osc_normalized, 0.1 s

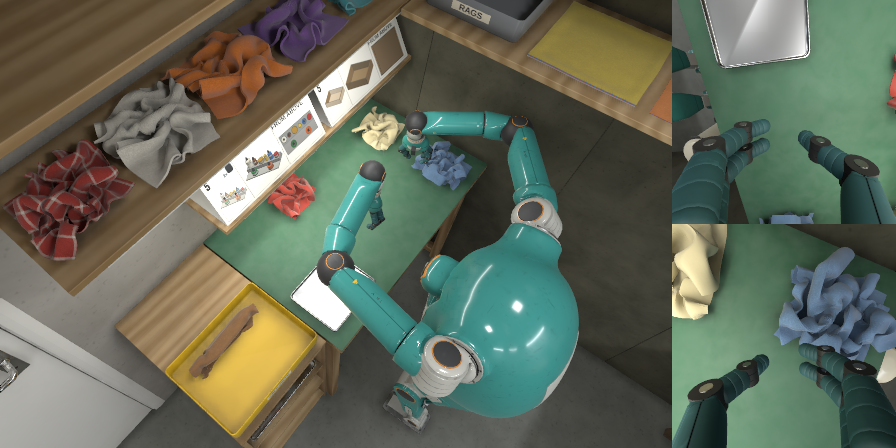R 486 -445 91, -1 -25 -97, -93 -36 10, 32, tips 0 -25 146, 12 24 147, -12 24 147. L 451 -94 155, 0 0 -100, 99 -17 0, 30, tips 0 24 146, 12 -23 147, -12 -23 147. Base. Camera 63 584 1422, 31 -41 -86, -79 -62 1

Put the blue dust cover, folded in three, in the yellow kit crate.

[0.012, -0.007, -0.021, 0.006, -0.026, -0.096, 0.48, 0.000, 0.000, 0.000, 0.000, 0.000, 0.000, 0.000, 0.000, 0.000, 0.000, 0.000, 0.000, 0.000, 0.000, 0.000, 0.52, 0.000, 0.000, 0.000, 0.000, 0.000, 0.000, 0.000, 0.000, 0.000, 0.000, 0.000, 0.000]
